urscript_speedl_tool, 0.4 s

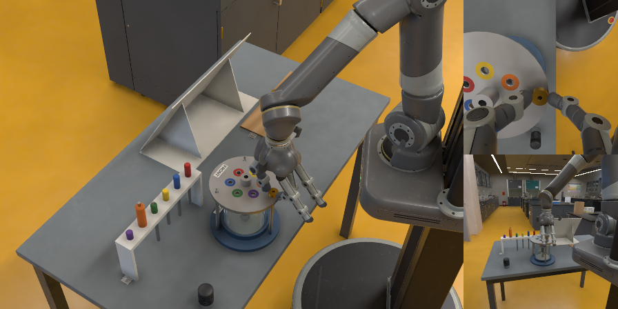R 111 1224 1034, 0 100 0, 78 0 -63, 21, tips 0 -25 176, 30 125 157, 0 19 178, -30 125 157. Base. Camera 1431, 0 73 69, 100 0 0

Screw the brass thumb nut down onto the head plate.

speedl(in_tool([-0.004, -0.003, 0.000, 0.00, 0.00, 1.83]), a=5)
rq_move(245)
set_thumb([0.000, 0.000, 0.000])
set_index([0.000, 0.000, 0.000])
set_middle([0.000, 0.000, 0.000])
set_ring([0.000, 0.000, 0.000])
set_base([0.000, 0.000, 0.000])
